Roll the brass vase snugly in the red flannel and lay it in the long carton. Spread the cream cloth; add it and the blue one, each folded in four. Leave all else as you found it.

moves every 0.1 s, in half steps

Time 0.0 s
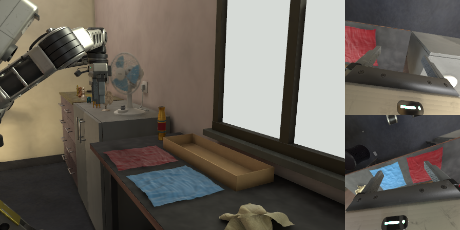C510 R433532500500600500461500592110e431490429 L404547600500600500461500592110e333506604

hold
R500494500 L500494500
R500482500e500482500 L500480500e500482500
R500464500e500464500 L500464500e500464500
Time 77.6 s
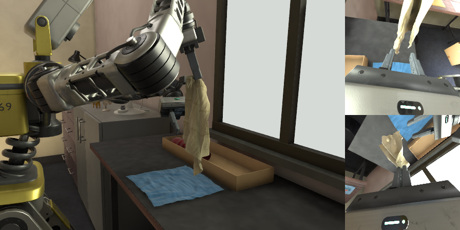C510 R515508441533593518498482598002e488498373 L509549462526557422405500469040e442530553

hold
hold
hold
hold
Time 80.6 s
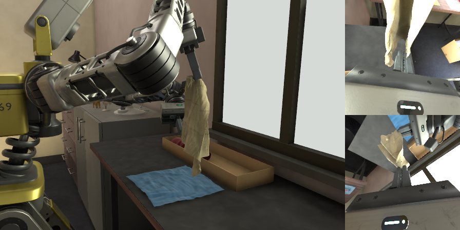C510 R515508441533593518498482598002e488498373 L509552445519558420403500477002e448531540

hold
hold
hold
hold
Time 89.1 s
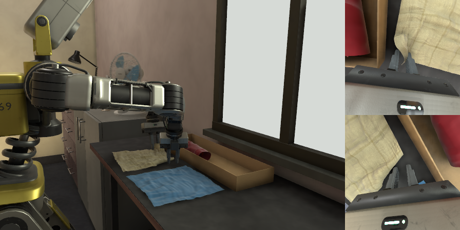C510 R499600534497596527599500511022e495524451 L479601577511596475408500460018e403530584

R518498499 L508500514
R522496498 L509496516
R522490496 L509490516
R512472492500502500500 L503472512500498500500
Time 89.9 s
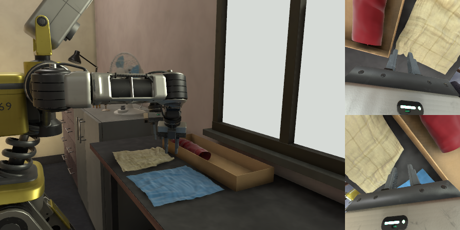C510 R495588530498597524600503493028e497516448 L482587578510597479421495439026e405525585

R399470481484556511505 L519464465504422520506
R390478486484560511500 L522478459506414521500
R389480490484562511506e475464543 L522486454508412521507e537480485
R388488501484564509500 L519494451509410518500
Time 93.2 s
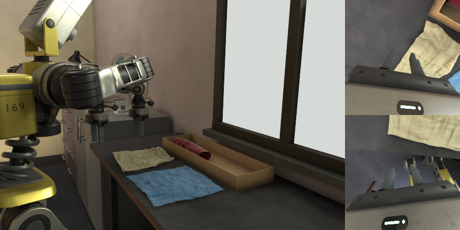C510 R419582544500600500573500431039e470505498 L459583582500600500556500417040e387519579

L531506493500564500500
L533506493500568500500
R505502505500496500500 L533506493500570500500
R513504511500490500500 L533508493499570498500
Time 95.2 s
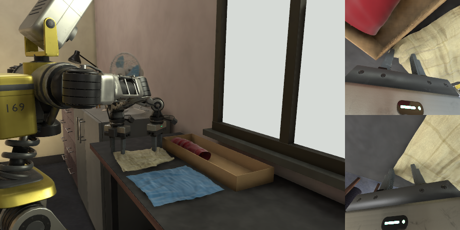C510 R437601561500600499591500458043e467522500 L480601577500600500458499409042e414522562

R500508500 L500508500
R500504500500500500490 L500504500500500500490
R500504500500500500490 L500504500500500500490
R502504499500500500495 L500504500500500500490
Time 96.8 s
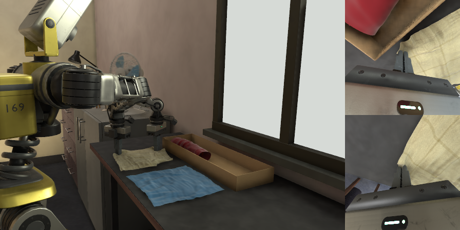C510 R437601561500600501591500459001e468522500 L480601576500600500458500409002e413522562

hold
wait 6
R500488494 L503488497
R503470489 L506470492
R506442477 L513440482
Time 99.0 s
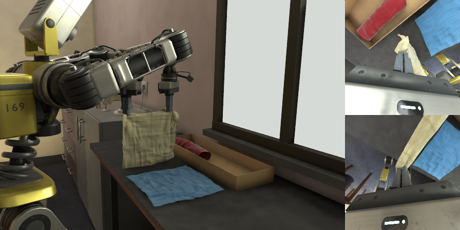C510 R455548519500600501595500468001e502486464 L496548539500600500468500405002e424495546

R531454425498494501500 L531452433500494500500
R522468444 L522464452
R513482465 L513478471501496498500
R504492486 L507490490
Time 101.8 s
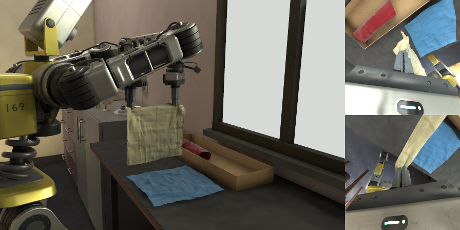C510 R460540506501600501596500471001e506484451 L501540528500600500471500404002e429493534

hold
hold
hold
hold
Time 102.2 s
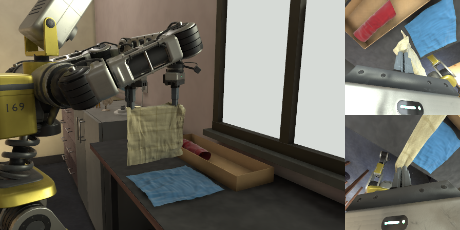C510 R460540506501600501596500471001e506484451 L501540528500600500471500404002e429493534

hold
hold
hold
hold
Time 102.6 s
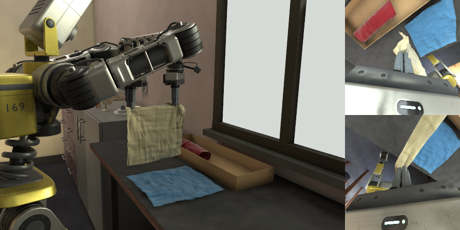C510 R460540506501600501596500471001e506484451 L501540528500600500471500404002e429493534

hold
hold
hold
hold
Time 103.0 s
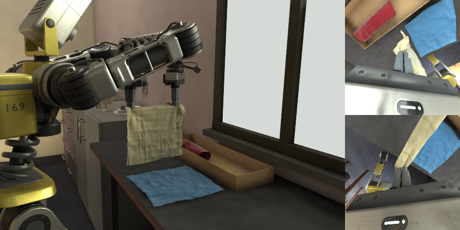C510 R460540506501600501596500471001e506484451 L501540528500600500471500404002e429493534

hold
hold
R499510498 L503506497
R502520493 L505516495
R502532493 L507532494
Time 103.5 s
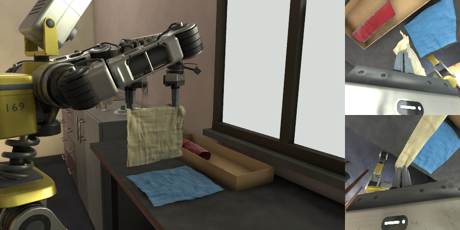C510 R461542505500600501596500471001e507484450 L501542527500600500471500404002e430494534

R501544498 L504542499
R494550510 L497548511
R486554525 L489552528
R477560542e487518556 L481558543e480512547
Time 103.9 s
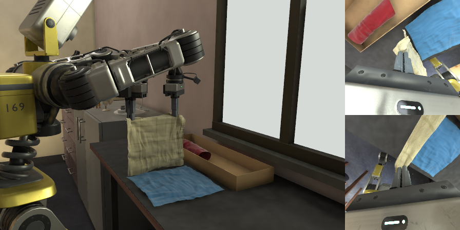C510 R460552507500600500596500471001e508489454 L500552529500600500471500404002e429497538

R469568552 L474566555e474512555
R464574562 L467572566
R461578569 L464576572
R461580574 L463576575
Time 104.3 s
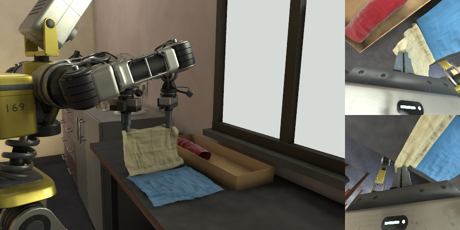C510 R453566520500600500596500471001e502495470 L494567542500600500471500404002e423501550

R461582574 L463578575
R458582572 L463578575
R458580572 L461578575
R459578574 L461576575
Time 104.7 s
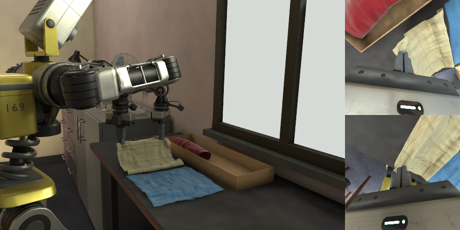C510 R445583535500600500596500470001e492506485 L485584557500600500471500404002e416509560

R459578574 L463574575
R461572567 L466566570
R465560560 L469556561
R474540541 L481538543
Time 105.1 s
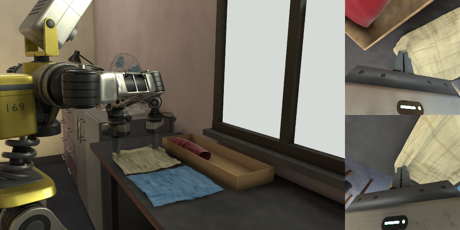C510 R437598549500600500596500470001e478518495 L478598571500600500471500404002e410517565

R484524523 L490520524
L496506509
hold
hold
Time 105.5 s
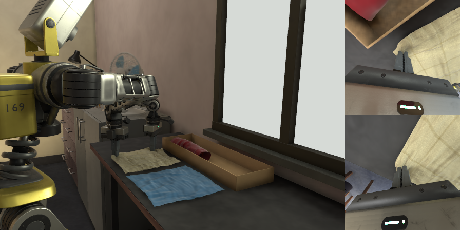C510 R436600552500600501596500470001e475521497 L476601574500600500471500404002e409519566

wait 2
R494502502 L504498501
R492504502498498501510 L505498505500500500510
R488504501498498501508 L506500507500500500507
R490502503500500500509 L504500507500500500508
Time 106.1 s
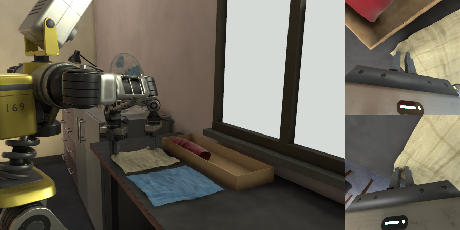C510 R434601553500600500596500471009e473521497 L477601575500600500471500404009e410520566

R491502505 L503500510
R487502506500500500519 L504500513500500500508
R485502504 L504502513
R485498504 L504498513
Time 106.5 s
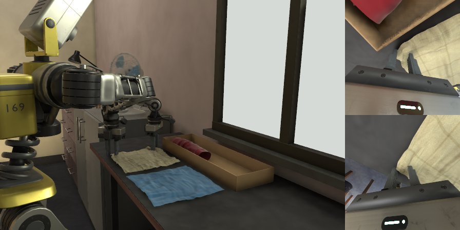C510 R432601554500600500596500471028e471522498 L477601578500600500471500404028e411521565

R488486503 L505486511
R492472502 L505472509
R499456496500506500500 L504452501500494500500
R507446488500512500503 L506440490500488500503
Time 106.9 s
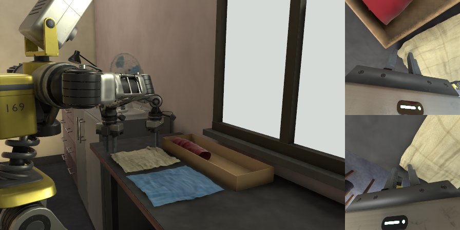C510 R430595554500600500595500470028e471519499 L478595580500600500473500404028e411518565

R512450476500520500500 L513442480500480500500
R515464465500530500503 L518452474500470500503
R515474458500538500500 L522464467500462500500
R514478454500542500503 L525474462500458500504
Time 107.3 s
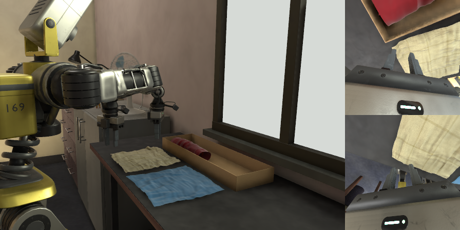C510 R433587547500600500587500451034e479511495 L482585574500600500493500400034e412512564

R516482454500542500500 L525486457500458500500
R518484453498542501503 L522494454500458500500
R523488456498542501500e532476474 L520498453500458500500
R526490459500540500500e532476472 L522500452500460500500
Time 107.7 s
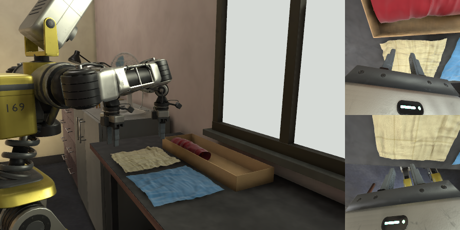C510 R437583537500600500567500426040e486506489 L487583565500600500524500403038e417510560

R529496465500536500500e530482473 L520500455500464500500
R528500473498532501500 L516500462500468500503
R520502482498522501500 L510500476500478500500
R510500491500510500500 L505500488500490500500
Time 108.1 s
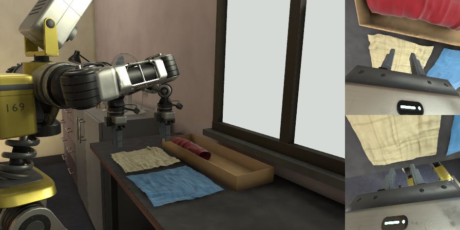C510 R442583531500600500549500413040e492504484 L490583557500600500546500411041e420510556

R503500497500504500500 L503500495500496500500
hold
hold
hold
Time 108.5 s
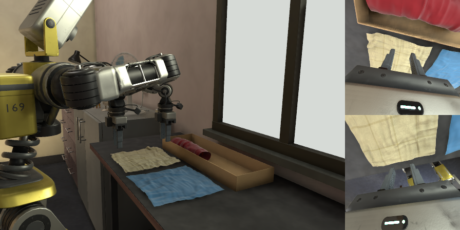C510 R443583531500600500547500412040e492503484 L491583556500600500547500412041e421510555

R501512504 L499514502500502500500
R500528508500498500500 L499528504500506500500
R499548511 L500548508500508500500
R499562513500496500500 L500562508500508500500
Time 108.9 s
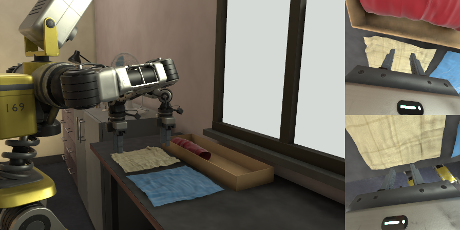C510 R443588532500600500548500412040e491507485 L490588557500600500544500410041e421514555

R501562510 L502562506500506500500
R502552506 L501554504499504498500
R501538502 L501538502
R500524500 L500524500
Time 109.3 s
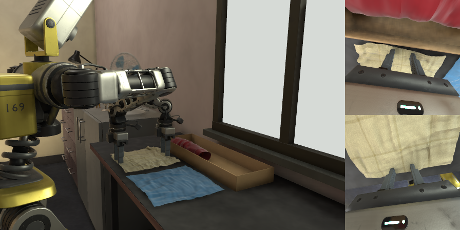C510 R443600534500600500549500413040e489514488 L491600558500600500541500409041e422521553

R500512500 L500512500
R500506500 L500506500
L500502500500500500497
hold
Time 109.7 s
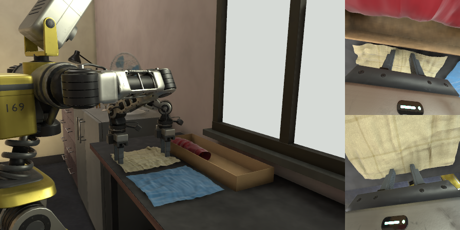C510 R443601533500600500549500413040e489515488 L490601558500600500541500409038e422522552

R500502500500500500490 L500502500500500500490
L500502500500500500490
hold
hold
R500502500500500500490 L500502500500500500490
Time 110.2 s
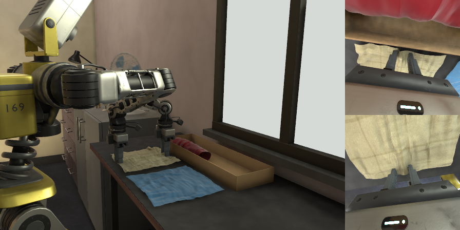C510 R443601534500600500549500413030e489515488 L491601558500600500541500409028e422522552

R500502500500500500490
R500502500500500500496
L500502500500500500497
hold
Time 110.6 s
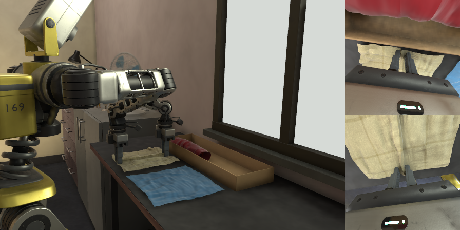C510 R443601534500600500549500413016e489515488 L491601558501600500541500409015e422522552

hold
R500502500500500500492 L501502502498500501492
R500502500500500500492
R500502500500500500497 L500504500501500502497
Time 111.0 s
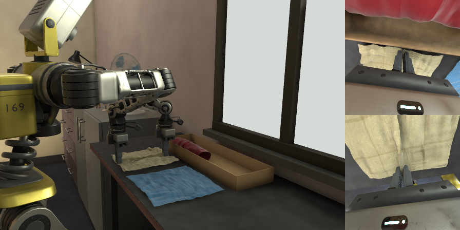C510 R443601534500600500549500413007e489515488 L491601558500600500541499409005e423523552

hold
L499502498500500500505
R500502500500500500505
hold
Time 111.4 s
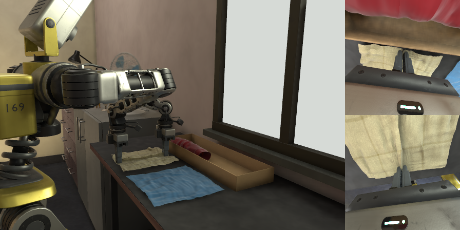C510 R443601534500600500549500413002e489515488 L491601558500600500541500409004e423523552

hold
R500502500500500500495 L500502500500500500495
hold
hold
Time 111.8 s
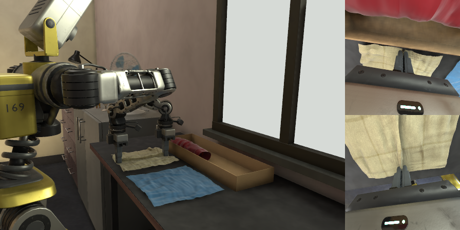C510 R443601534500600500549500413002e489515488 L491601558500600500541500409002e423523552

hold
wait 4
R498488501 L495488505500498500500
R494468502500498500500 L490468509500496500500e489468520
R487440504500494500500e501486498 L482438516500492500500e480444531
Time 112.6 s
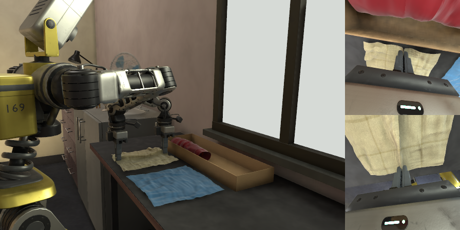C510 R442597534500600500550500413002e489513488 L489597559500600500543500410002e421519554

R480416504498492501500e498452499 L474416520500488500500
R479404506498492501500e488434503 L468402526498486501500
R474402510500492500500 L465402529498486501500
R472408510500490500500 L463408529501484502500
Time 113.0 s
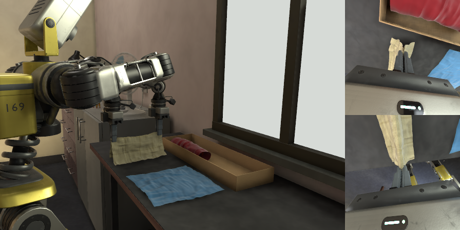C510 R437576535500600500555500417002e488502488 L482576565501600500552500415002e413504562

R476416509500490500500 L464416527501484502500
R490448494500492500500 L478448510498488501500
R506488477 L499488490498492501500
R526532459500498500500 L521532465501494502500
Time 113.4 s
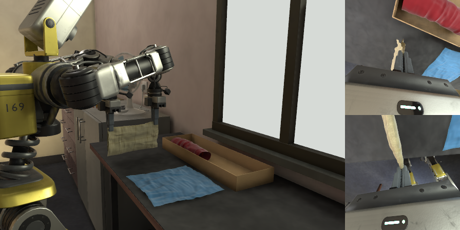C510 R435567534500600500559500419002e487497486 L479567566500600499559499419002e408497565

R539564447 L537564448
R544582442 L542582442
R544584442 L544586444
R543582440 L546582441
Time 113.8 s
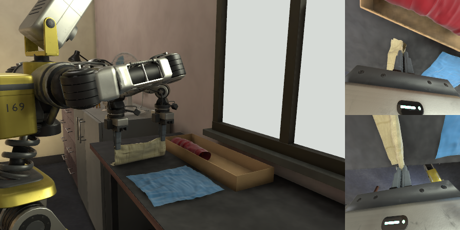C510 R445585521500600500559500420002e496503479 L488585553499600500560500420002e418507557

R545576439 L547576439
R545562437 L547560437
R543546440 L543546440
R531528456 L531528456
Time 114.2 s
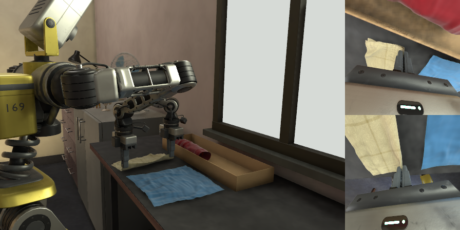C510 R454597508500600501559501420002e504509470 L498597540499600500560500420002e429519543

R518514476 L518514474
R507504490 L508504491
hold
R502500499
hold
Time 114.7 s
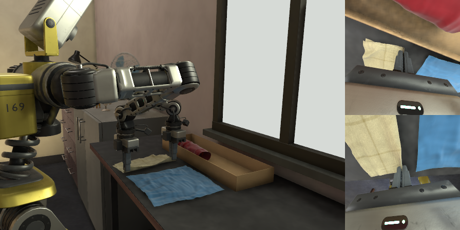C510 R456598506500600500559500420002e506509467 L499598538500600500560500420002e431522538

hold
hold
L502500499
R501500498500500500510 L501500498500500500510
R503500497500500500508 L503500495500500500508
